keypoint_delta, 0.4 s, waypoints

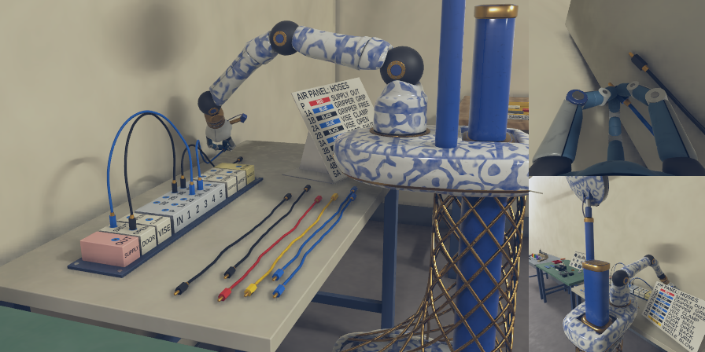R -151 472 2036, 10 72 69, -17 70 -70, 4, tips 0 -8 143, 11 2 144, -11 2 144. Base. Camera 530, -1 27 96, 100 3 0

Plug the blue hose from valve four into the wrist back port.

R501494498498499501495505494t500513492i476493484m525492483 B500500500
